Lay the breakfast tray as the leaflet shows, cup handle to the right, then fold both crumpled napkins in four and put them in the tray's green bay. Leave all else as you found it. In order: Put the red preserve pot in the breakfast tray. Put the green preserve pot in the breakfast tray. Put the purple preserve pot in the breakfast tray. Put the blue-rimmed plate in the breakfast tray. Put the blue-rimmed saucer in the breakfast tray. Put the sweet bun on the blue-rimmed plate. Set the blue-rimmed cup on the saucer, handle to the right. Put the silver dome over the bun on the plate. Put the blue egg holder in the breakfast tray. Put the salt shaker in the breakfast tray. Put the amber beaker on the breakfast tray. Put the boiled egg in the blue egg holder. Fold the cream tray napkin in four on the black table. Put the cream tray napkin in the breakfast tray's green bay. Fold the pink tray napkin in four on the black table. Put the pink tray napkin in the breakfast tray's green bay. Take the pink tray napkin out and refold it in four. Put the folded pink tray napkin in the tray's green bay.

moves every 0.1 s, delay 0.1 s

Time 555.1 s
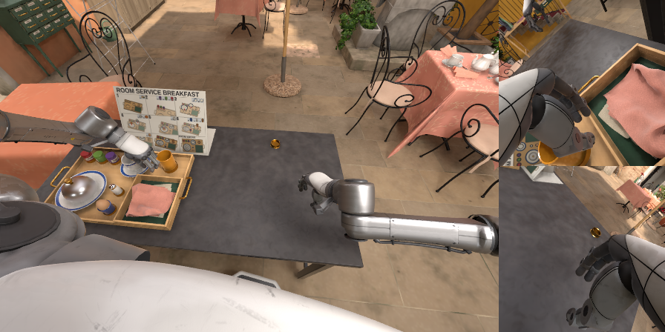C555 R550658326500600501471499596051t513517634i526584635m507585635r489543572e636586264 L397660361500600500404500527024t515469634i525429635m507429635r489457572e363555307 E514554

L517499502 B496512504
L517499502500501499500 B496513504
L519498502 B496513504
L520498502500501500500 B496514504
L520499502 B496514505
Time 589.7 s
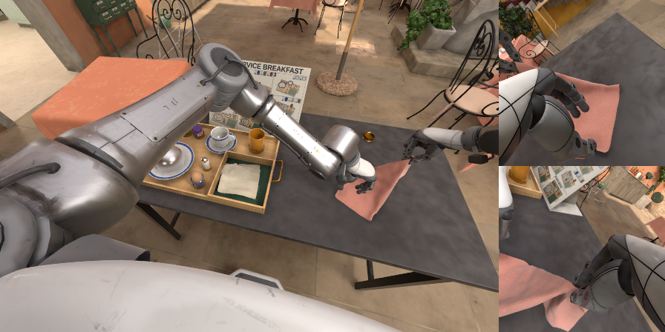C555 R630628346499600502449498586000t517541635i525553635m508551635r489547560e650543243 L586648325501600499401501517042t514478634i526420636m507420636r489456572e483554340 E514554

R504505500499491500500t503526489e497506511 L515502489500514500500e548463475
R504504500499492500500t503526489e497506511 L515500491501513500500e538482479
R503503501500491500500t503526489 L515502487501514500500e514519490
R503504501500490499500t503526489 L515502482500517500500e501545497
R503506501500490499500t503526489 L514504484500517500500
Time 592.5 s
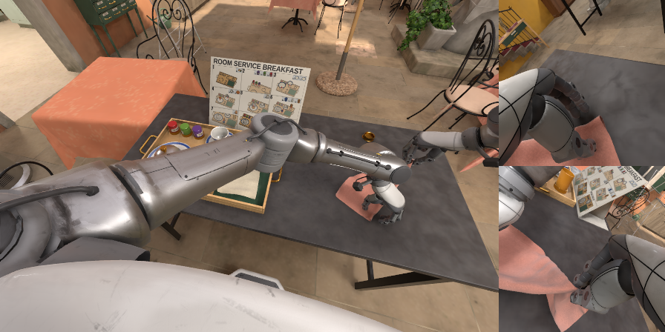C555 R635634347498600502425498567000t517541635i525553635m508551635r489547560e647552251 L605661311501600499424502565042t514478634i526420636m507420636r489456572e506579318 E514554

Rt503527489
Rt503526489
Rt503526489
Rt503526489
Rt503527489 L498498498
Rt503527489
Rt503527489
Rt503526489
Rt503526489
Rt503526489 L498499499
Rt503527489 L498501499
Rt503527489 L498503499
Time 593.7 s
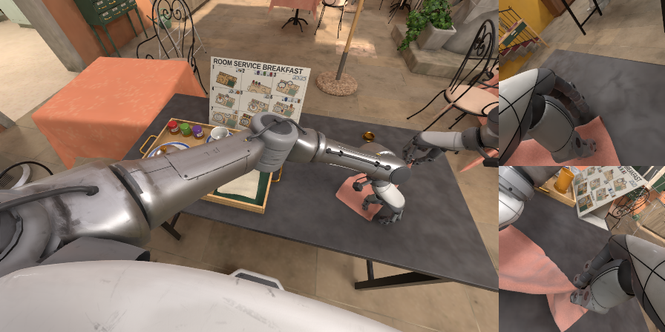C555 R635634347498600502425498567000t517541635i525553635m508551635r489547560e647552251 L605662311501600499424502565042t514478634i526420636m507420636r489456572e506579318 E514554

Rt503527489 L498502499
Rt503526489 L498502498
Rt503526489 L498502498
Rt503526489 L498502498
Rt503527489 L498503499
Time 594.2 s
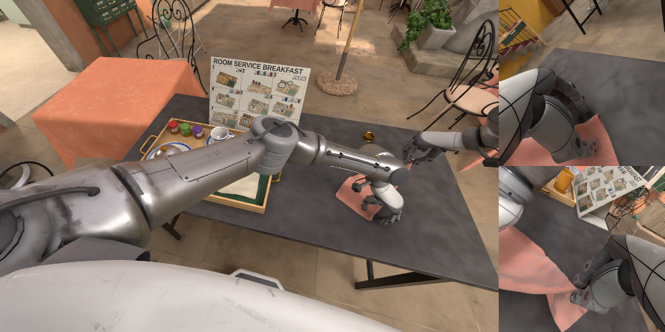C555 R635634347498600502425498567000t517541635i525553635m508551635r489547560e648552251 L605663311501600499424501565042t514479634i526420636m507420636r489456572e507580317 E514554

Rt503527489
Rt503527489
Rt503526489 L498502499
Rt503526489
Rt503526489 Lt500499501
Rt503527489
Rt503527489
Rt503527489
Rt503526489
Rt503526489
Rt503526489
Rt503527489 Lt500499500i500501500m500501500
Rt503527489 Lt501496500i500504500m500504500
Rt503527489 L498502499t501495500i500506500m500505500
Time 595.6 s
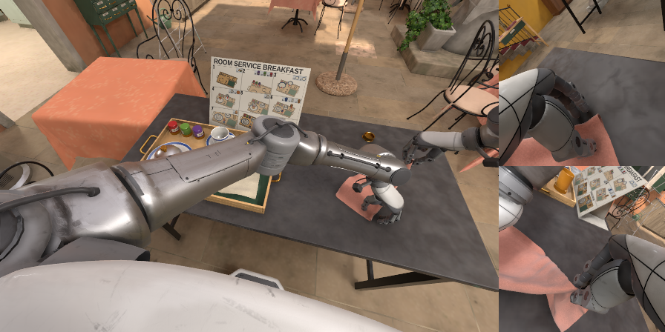C555 R635634347498600502425498567000t517541635i525553635m508551635r489547560e648552252 L605663311501600500424501565041t514478634i526421636m507421636r489456572e508580317 E514554

Rt503526489 Li500506500m500505500
Rt503526489 Lt501494500i500506500m500505500
Rt503526489 L498502498m500505500
Rt503527489 Lt501494500
Rt503527489 Lt501494500
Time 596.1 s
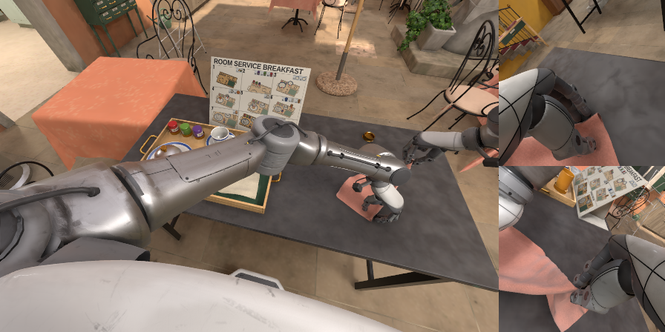C555 R635634347498600502425498567000t517541635i525553635m508551635r489547560e648552251 L605662311501600500424501565030t514475635i526429636m507429636r489456572e508580317 E514554

Rt503527489 Lt501495499i499503499m500502499
Rt503526489 Lt501488497i499506498m500505498r500500498
Rt503526489 Lt502483495i499509498m499508497r500500497
Rt503526489 L498501498t501487497r500500497
Rt503527489 Lt500491498r500500497
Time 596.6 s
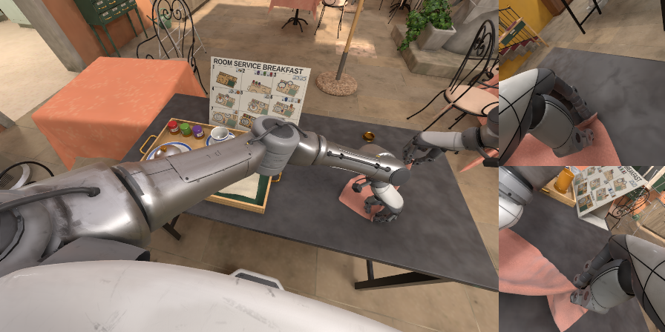C555 R635635347498600502425498567000t517541635i525553635m508551635r489547560e647552251 L605663311501600499424501565005t517459631i525438634m506437633r489456569e507580316 E514554

Rt503527489 L497500499t499498500m500502500r500500497
Rt503527489 L497501499t499502501m500500501r500500497
Rt503526489 L497502499t498504502i500500501r500500497
Rt503526489 Lt498505502i500499501m501499501r500499497
Rt503526489 Lt498506502m501498502
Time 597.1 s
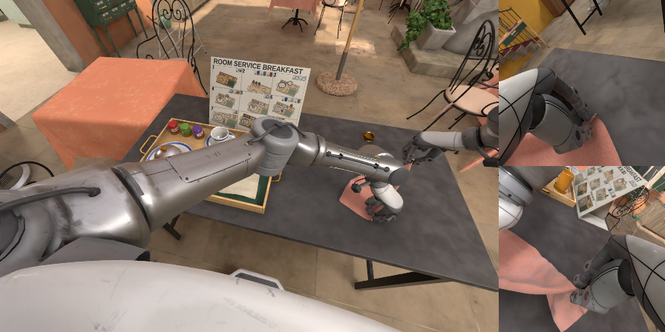C555 R635634347498600502425498567000t517541635i525553635m508551635r489547560e648552251 L605663311502600499424502565004t517458632i525439634m506438633r489456564e507580317 E514554

Rt503527489 Li501499501m500499502r500499500
Rt503527489 Lr500500502
Rt503527489 Lt499506502m500499501r500500503
Rt503526489 Lr500501503
Rt503526489 Lr500501503
Rt503526489
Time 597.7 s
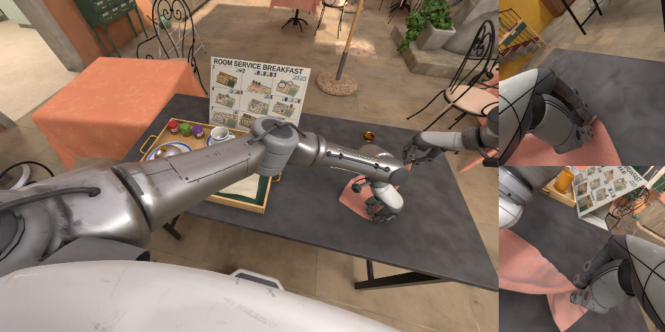C555 R635634347498600502425498567000t517541635i525553635m508551635r489547560e648552252 L605663311502600499424502565005t517460632i525439634m507438634r489456568e507580317 E514554

Rt503527489 Lt499499500i500501500m500502500
Rt503527489 Lt500491497i499505498m500506498r500499499
Rt503527489 Lt501482493i498510496m499509496r500500497
Rt503526489 L497502500t501482493i498511496m499509496
Rt503526489 Lt501484494r500500497
Rt503526489 Lt500487495r500499497
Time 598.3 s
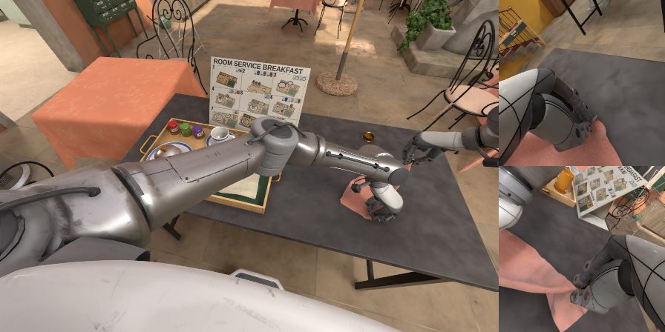C555 R635634347498600502425498567000t517541635i525553635m508551635r489547560e648552252 L605663311502600499424502565000t518454631i525443633m506441633r489456565e507580317 E514554

Rt503527489 L498502499t501486494m500508496r500499497
Rt503527489 Lt501486494i498509497m500509497r500499497
Rt503527489 Lt501486494
Rt503526489 Lt501485494r500499498
Rt503526489 Lt501484493i498509496m500509496r500499499
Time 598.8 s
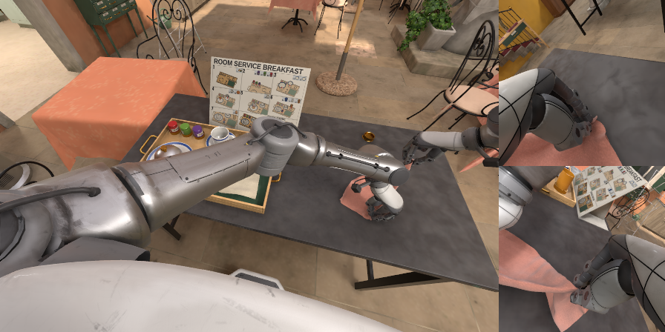C555 R635634347498600502425498567000t517541635i525553635m508551635r489547560e648552252 L605663311502600499424502565000t518454631i524444634m506443633r489454561e507580317 E514554

Rt503526489 Lt501484494r500499499
Rt503527489 Lt501484494i498510496
Rt503527489 Lt501484493
Rt503527489 L498499499500500500500t501484493m500509496
Rt503526489 L498497500t501484493
Rt503526489 L497495501t501484493i499510496
Rt503526489 L497488501500500501500t501485494m499504499
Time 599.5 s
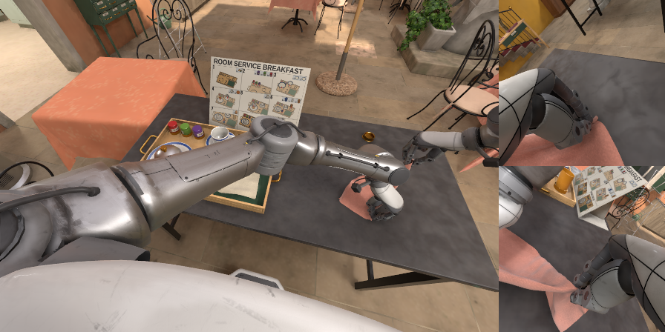C555 R635635347498600502425498567000t517541635i525553635m508551635r489547560e647552251 L605662311502600499424502565000t519451631i524443635m507449631r489454560e506580318 E514554

Rt503527489 L496481501t501485494
Rt503527489 L496477502500499501500t501486494i497512496
Rt503527489 L496476502t501485494m500505498
Rt503526489 L496480501500499500500t501485493i496513495
Rt503526489 L497485501t501485493
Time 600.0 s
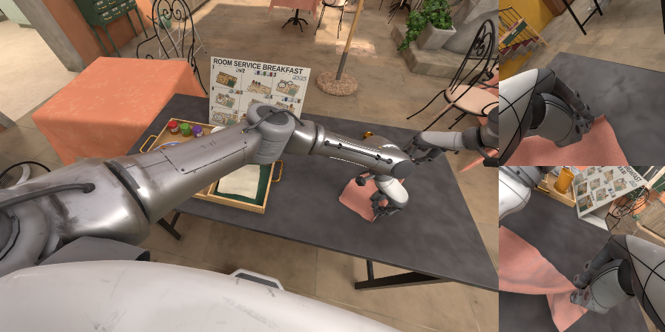C555 R635634347498600502425498567000t517541635i525553635m508551635r489547560e648552251 L604652312501600499423501564000t519450631i527443635m506451632r489454560e504573323 E514554

Rt503526489 L497492500t501484493i495514495m500505498
Rt503527489 L498496499t501484493
Rt503527489 Lt501484492i496514494
Rt503527489 Lt501482492i497515493m499505497
Rt503526489 L498499499t501486494i498511495m499502499r500500501
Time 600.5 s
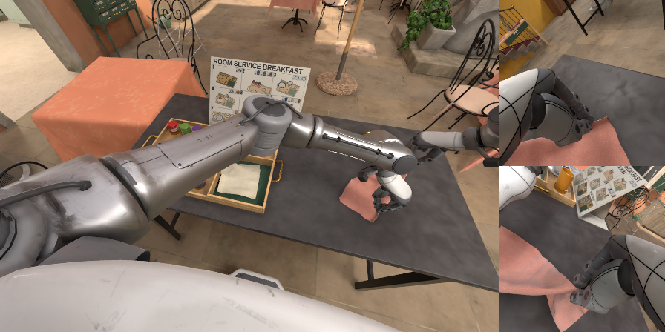C555 R635634347498600502425498567000t517541635i525553635m508551635r489547560e648552251 L604650312501600499423501564000t519451632i526444636m507452632r489454560e503572324 E514554

Rt503526489 Lt499504499i500496499m500489502r500501505
Rt503526489 Lt496524502i501479501m501473504r500501506
Rt503527489 Lt495531502i501477501m501469504r500503508
Rt503527489 Li500481501m499478503r500502507
Rt503527489 Li499490499m499489500
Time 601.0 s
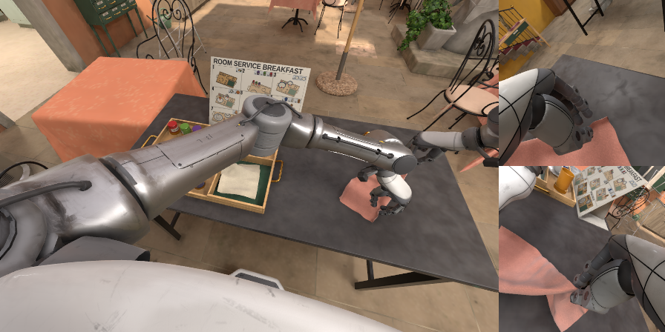C555 R635634347498600502425498567000t517541635i525553635m508551635r489547560e648552251 L604650312501600499423501564033t515474634i527424637m508425636r489456568e503572324 E514554

Rt503526489 Lt499504500
Rt503526489
Rt503526489 Lt500499501i499500500
Rt503527489
Rt503527489
Rt503527489
Rt503526489
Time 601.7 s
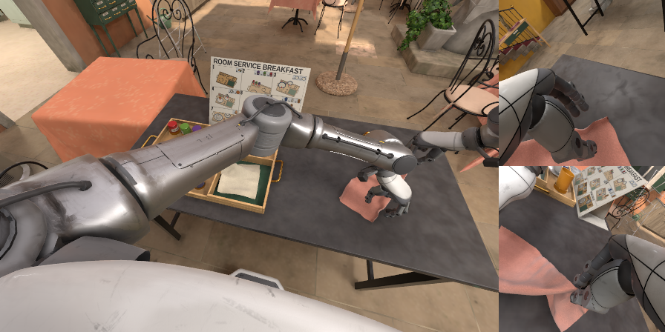C555 R635634347498600502425498567000t517541635i525553635m508551635r489547560e648552251 L604650312501600499423501564046t514480634i525418636m507418635r489457571e503572324 E514554

Rt503526489
Rt503526489
Rt503527489 L499500499
Rt503527489 L500502499
Rt503527489 L501505498
Rt503526489 L502508498
Rt503526489 L503511498
Rt503526489 L503512499
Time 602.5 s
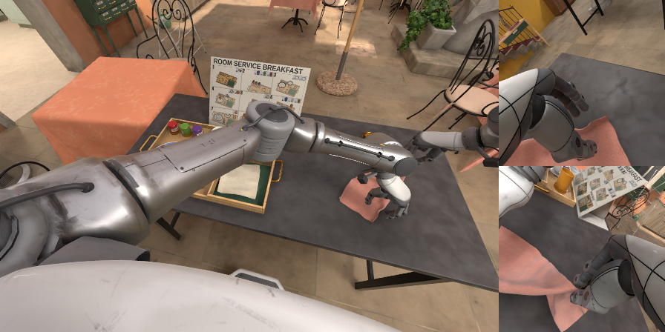C555 R635634347498600502425498567000t517541635i525553635m508551635r489547560e648552251 L605654312500600499423501564046t514480634i525418636m507418635r489457571e505575320 E514554

Rt503527489 L502512499
Rt503527489 L500512498
Rt503527489 L499511499501500499500
Rt503526489 L498508499
Rt503526489 L498504499
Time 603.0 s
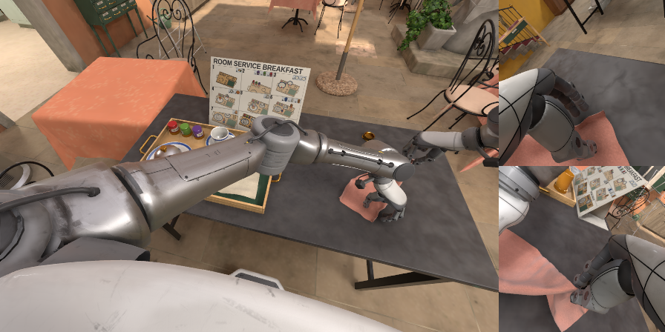C555 R635634347498600502425498567000t517541635i525553635m508551635r489547560e647552251 L606661312501600499423501564046t514480634i525418636m507418635r489457571e507580316 E514554

Rt503526489
Rt503527489
Rt503527489
Rt503527489
Rt503526489 L498500499
Rt503526489 L498502499
Rt503526489 L498503499
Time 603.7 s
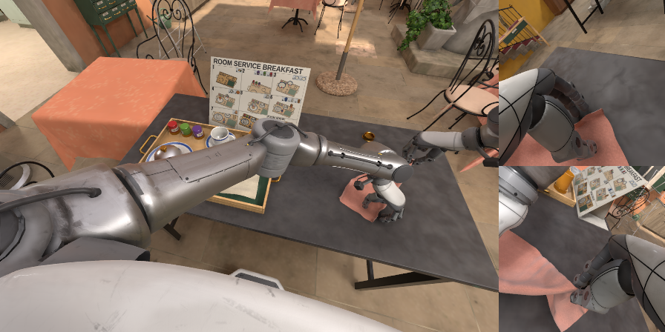C555 R635634347498600502425498567000t517541635i525553635m508551635r489547560e648552251 L606662312501600499423501564046t514480634i525418636m507418635r489457571e508581315 E514554

Rt503527489 L498503499
Rt503527489 L498502498
Rt503527489 L498503498
Rt503526489
Rt503526489 L498502498
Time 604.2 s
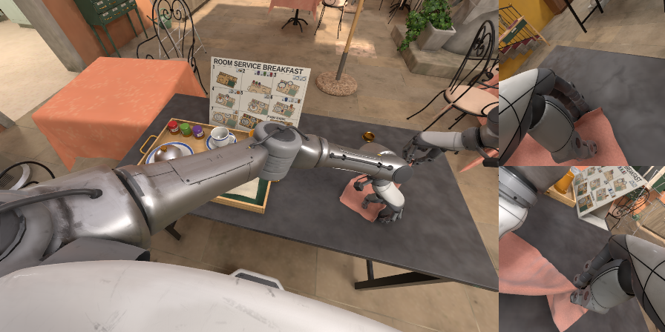C555 R635634347498600502425498567000t517541635i525553635m508551635r489547560e648552252 L607663313501600500423501564046t513481634i525418636m507418635r489457571e509581314 E514554

Rt503526489
Rt503527489 Lt500499500
Rt503527489 L497502499
Rt503526489 L497501499t500499499
Rt503526489
Rt503526489
Rt503527489 Lt500499500
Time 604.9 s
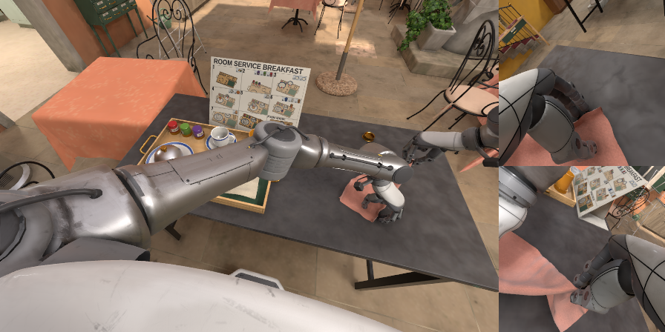C555 R635635347498600502425498567000t517541635i525553635m508551635r489547560e648552251 L607663312501600500423501564046t514481633i525418636m507418635r489457571e508581315 E514554

Rt503527489
Rt503526489
Rt503526489 Lt500497501i500504500m500504500
Rt503526489 Lt501494501i500507500m500507500
Rt503527489 Lt501491501i500511500m500510500
Rt503527489 L498502498t502489500i500506500m500505500
Rt503526489 Lt501494500i500505500m500505500
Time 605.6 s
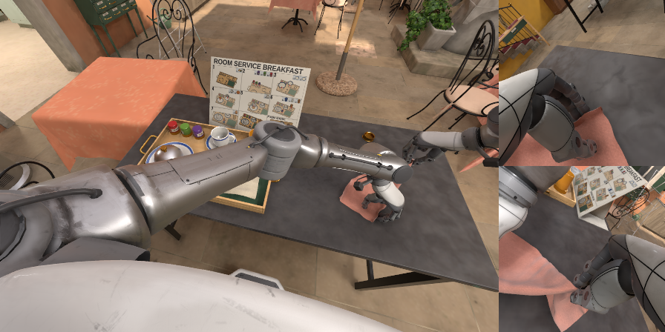C555 R635634347498600502425498567000t517541635i525553635m508551635r489547560e648552251 L607662313501600500423501564036t514478635i526427636m507426635r489457571e509581315 E514554

Rt503526489 L498502497t501492499m500503500
Rt503526489 Lt501495499i500501500m500501500
Rt503527489 L498501498t501488498i500505499m500504499r500500499
Rt503527489 Lt502480495i499509497m500507497r500500497
Rt503526489 L498501498t502475493i498512497m500510496
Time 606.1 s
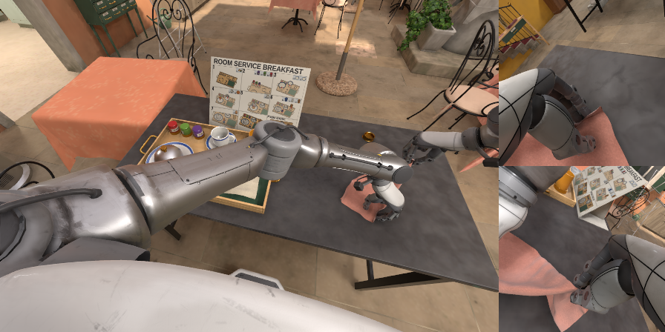C555 R635635347498600502425498567000t517541635i525553635m508551635r489547560e648552251 L607663313501600500423500564023t515470634i526432635m507431635r489457571e508581315 E514554

Rt503526489 L498501498t501483495i499508498r500500497
Rt503526489 L498500498t499496499i500503500m500503500r500500497
Rt503527489 Lt498502501i500501500m500500501r500500497
Rt503527489 L497501498t498504502i500500501r500500497
Rt503527489 Lt498505502m500499501r500499497
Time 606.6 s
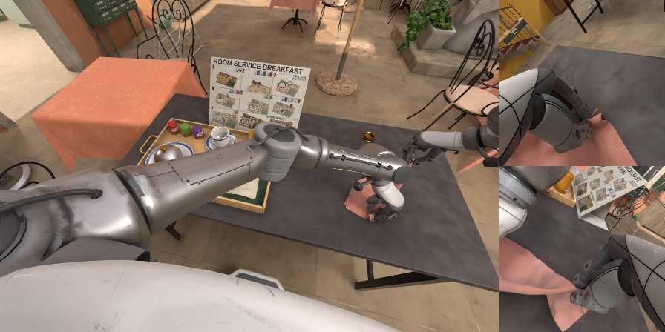C555 R635634347498600502425498567000t517541635i525553635m508551635r489547560e648552251 L607663312501600499423501564002t518456631i525439634m507437633r489457566e508582314 E514554

Rt503526489 Li501499501
Rt503526489 L497502499t499505502m500499501r500498499
Rt503526489 Lt499505502i501498501r500499501
Rt503527489 L497502499t499506502r500500503
Rt503527489 Lr500501503
Rt503526489 Lr500501503
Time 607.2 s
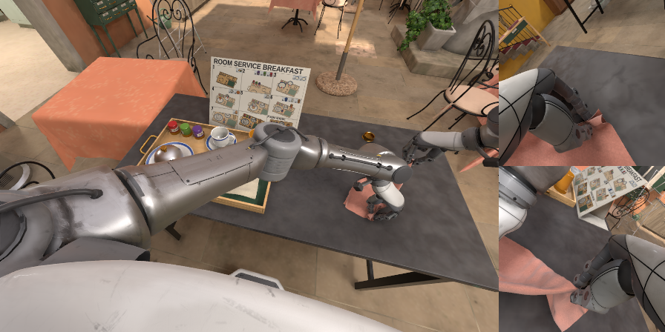C555 R635634347498600502425498567000t517541635i525553635m508551635r489547560e648552252 L607663312501600499423501564005t517458632i525440634m507436634r489456566e509582314 E514554

Rt503526489 Lm500500501r500501503
Rt503526489
Rt503527489 Lt498507502i501496501m500498501
Rt503527489 Lt498513502i501489502m500491501r500500502
Rt503526489 L496502500t497519502i502482501m500484501r500500502
Rt503526489 Lt497520502i500482501m500484501r500500503
Rt503526489 L497502499t497518501i500483500m500487500
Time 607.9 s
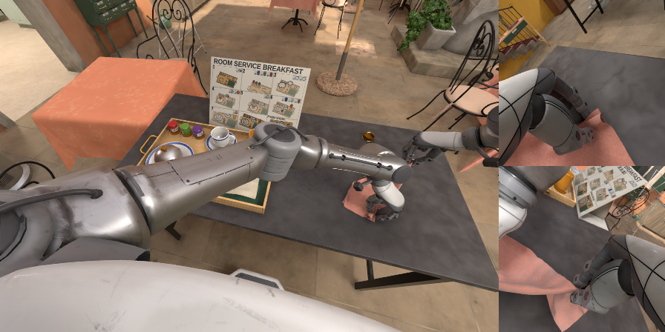C555 R635634347498600502425498567000t517541635i525553635m508551635r489547560e648552252 L607663313501600499423501564025t516467633i526428635m507426635r489456570e508582315 E514554

Rt503527489 L497502499t497516500i499489499m500491499r500500501
Rt503527489 Lt498515500i500497500
Rt503527489 L497502500t498512500i500501500m500501500
Rt503526489 L497502500t498509501i500503501
Rt503526489 Li500503500
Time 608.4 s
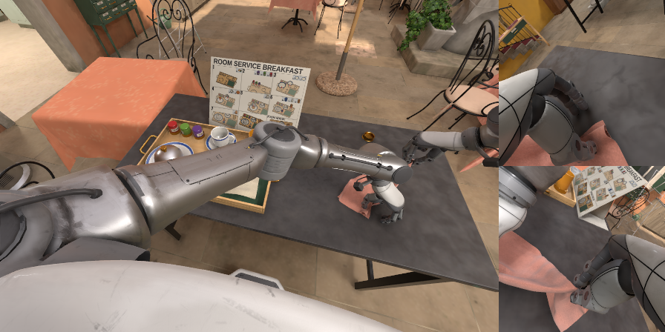C555 R635634347498600502425498567000t517541635i525553635m508551635r489547560e648552252 L607663312501600500423501564052t513484633i526416635m507416635r489457572e509581315 E514554

Rt503526489 L496502500t499504501i500503500
Rt503527489 Lt500502501i500503500
Rt503527489 L496502501t500494500i500504499m500503499r500500499
Rt503527489 Lt501484498i499507499m500508498r500500497
Rt503526489 L496501500t500498500i500499500m500500501r500501500
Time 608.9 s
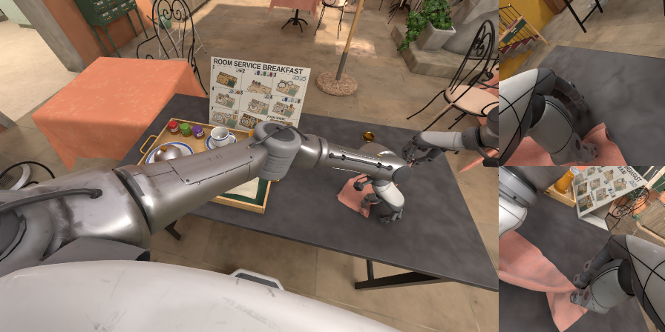C555 R635634347498600502425498567000t517541635i525553635m508551635r489547560e648552252 L606663313501600500423500564044t513481634i526422635m507421634r489456571e508581315 E514554

Rt503526489 Lt500499501m500497501r500500501
Rt503526489 L497501499t499504501
Rt503527489 Lt499504501
Rt503527489 Lt499504501
Rt503527489 Lt499505501
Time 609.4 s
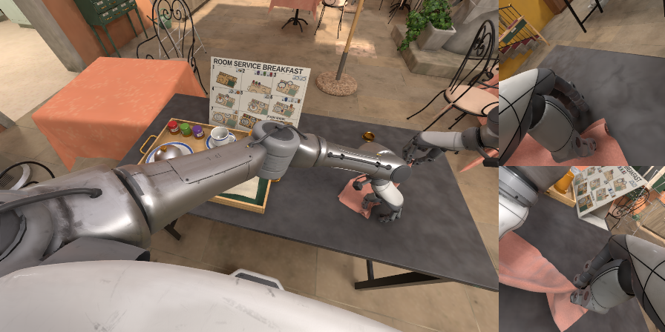C555 R635634347498600502425498567000t517541635i525553635m508551635r489547560e648552252 L606663313501600500423501564043t514477634i526419635m507418635r489457572e508581316 E514554

Rt503526489 Lt499506501
Rt503526489
Rt503526489 Lt499506500
Rt503527489 Lt500498500i500503500m500504500
Rt503527489 Lt501496500i500505500m500505500
Rt503527489 Li500505500m500505500
Rt503526489 Lt501496500i500505500m500505500
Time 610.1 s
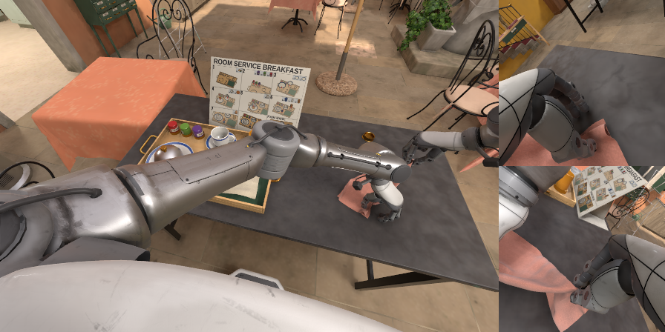C555 R635634347498600502425498567000t517541635i525553635m508551635r489547560e648552252 L606663313501600500423501564039t514477634i526422635m507422635r489457572e508581316 E514554

Rt503526489 Lt501496500i500505500m500505500
Rt503526489 Li500505500m500505500
Rt503527489 Lt501496500i500505500m500505500
Rt503527489 Lt501495500i500505500m500505500
Rt503527489 Li500505500m500505500
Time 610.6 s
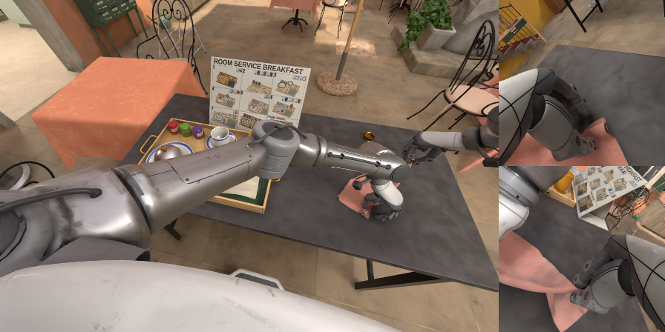C555 R635634347498600502425498567000t517541635i525553635m508551635r489547560e648552251 L606663313501600500423501564029t514475634i526431635m507430635r489457572e508581315 E514554

Rt503526489 Lt501495500i500505500m500505500
Rt503526489 Lt501495500i500505500m500505500
Rt503526489 Lt501494500i500505500m500505500
Rt503527489 Lt501494500i500505500m500505500
Rt503527489 Lt501494500i500506500m500505500
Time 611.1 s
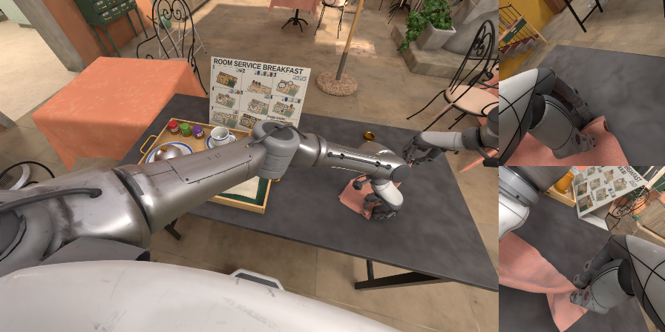C555 R635634347498600502425498567000t517541635i525553635m508551635r489547560e648552251 L606663313501600500423501564018t515471634i526437636m507437635r489457572e508581315 E514554

Rt503527489 Lt501494500i500506500m500505500
Rt503526489 Lt501494500i500506500m500505500
Rt503526489 Lt501494500i500506499m500505500
Rt503526489 Lt501493500i500506499m500505500
Rt503527489 Lt501495500m500505500
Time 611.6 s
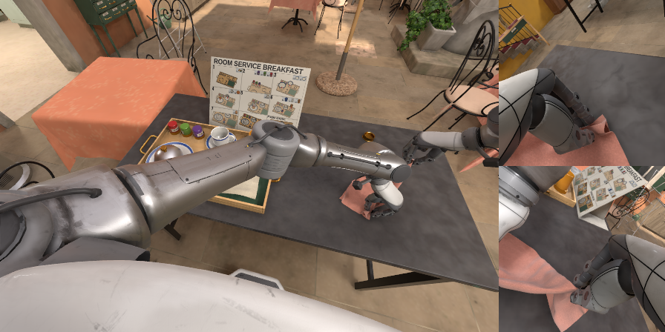C555 R635634347498600502425498567000t517541635i525553635m508551635r489547560e648552251 L606662313501600500423501564004t516465635i526446636m507445636r489457572e508581315 E514554

Rt503527489 Lt501490498i498505499m500504498r500500499
Rt503527489 Lt502481494i497509497m499508496r500500497
Rt503526489 Lt503475491i496512495m499511494
Rt503526489 L497502498t503476491r500500497
Rt503526489 Lt503476492r500500497
